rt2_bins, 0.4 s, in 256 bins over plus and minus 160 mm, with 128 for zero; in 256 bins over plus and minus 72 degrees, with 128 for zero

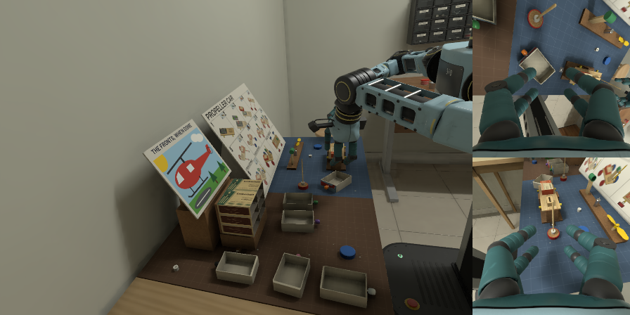R 395 -113 66, 12 87 -47, 99 -15 -3, 42, tips 19 -29 131, 19 29 131, -19 29 131, -19 -29 131. L 409 210 106, 16 -37 -91, 28 -87 41, 42, tips 19 28 131, 19 -29 131, -19 -29 131, -19 29 131. Base. Camera 405 947 450, 35 -84 -41, -94 -32 -14

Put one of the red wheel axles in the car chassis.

0 129 128 126 129 127 128 159 128 128 128 128 128 128 128 128 128 128 128 128 128 129 128 128 128 128 159 128 128 128 128 128 128 128 128 128 128 128 128 128 128 128
